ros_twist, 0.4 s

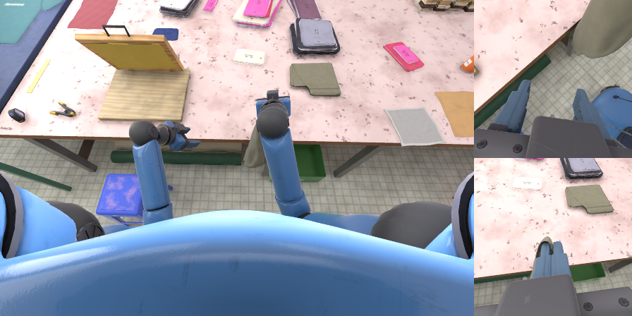R 534 -122 470, 81 -17 -56, -6 -98 21, 3. L 472 180 323, 42 -39 -82, -79 -60 -12, 60. Base. Head 0 66. Camera 87 0 984, 41 0 -91, 0 -100 0

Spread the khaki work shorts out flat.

right_twist: {linear: {x: 0.000, y: 0.000, z: 0.000}, angular: {x: 0.00, y: 0.00, z: 0.00}}
right_gripper: {position: 0.002}
left_twist: {linear: {x: 0.000, y: 0.000, z: 0.000}, angular: {x: 0.00, y: 0.00, z: 0.00}}
left_gripper: {position: 0.060}
cmd_vel: {linear: {x: 0.107, y: -0.005}, angular: {z: 0.000}}
head: {pan: 0.00, tilt: 0.00}
